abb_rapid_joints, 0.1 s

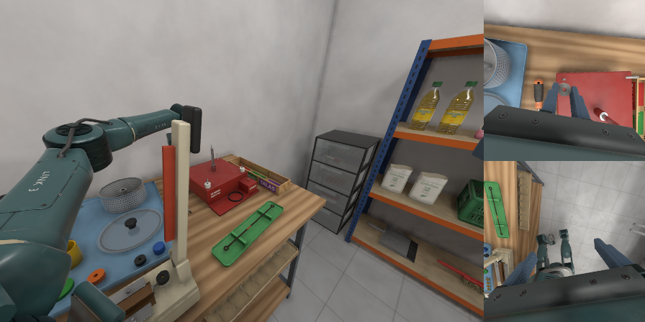R joints 157 35 -121 89 -39 105 -134, 369 -193 1226, 0 0 -100, 0 -100 0, 110. L joints 112 50 -114 51 -94 79 56, 599 547 1003, 23 33 -92, 82 -57 0, 23. Torso joints 325. Base. Head 25 25. Camera 113 39 1286, 82 38 -42, 42 -91 0
T_ROB_R: MoveAbsJ [157.1,34.6,-120.9,89.2,-38.6,105.0,-133.8], vmax, fine, tool0;
T_ROB_R: g_MoveTo 110.0;
T_ROB_L: MoveAbsJ [111.7,49.8,-114.1,51.2,-94.0,79.2,55.5], vmax, fine, tool0;
T_ROB_L: g_MoveTo 22.7;
Set_torso [325.5];
Set_base [0.0,0.0,0.0];
Set_head [25.0,25.1];

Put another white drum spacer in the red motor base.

T_ROB_R: MoveAbsJ [157.0,34.5,-120.9,89.1,-38.6,105.0,-133.8], vmax, fine, tool0;
T_ROB_L: MoveAbsJ [109.8,48.4,-113.7,46.7,-93.3,78.0,53.0], vmax, fine, tool0;
T_ROB_L: g_MoveTo 0.3;
Set_head [24.8,25.1];
